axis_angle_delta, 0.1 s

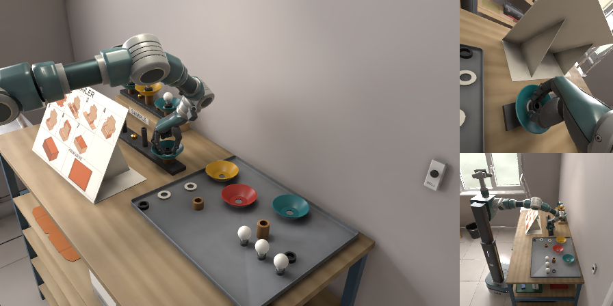R 243 -613 72, 0 1 -100, 42 91 1, 22, tips 16 28 124, 23 63 125, 6 69 125, -10 43 56, -22 42 51. Base. Camera -910 -245 787, 76 -40 -52, -44 -90 3

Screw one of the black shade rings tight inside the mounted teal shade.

position: 0.1 0.0 0.1; rotation: -0.86 -0.50 -0.10 0.1; gripper: 2.3; thumb: -0.1 -0.1 0.0; index: 0.0 0.1 0.0; middle: 0.0 0.1 0.1; ring: 0.0 0.0 0.0; little: 0.0 0.0 0.0
base: 0.0 0.0 0.0
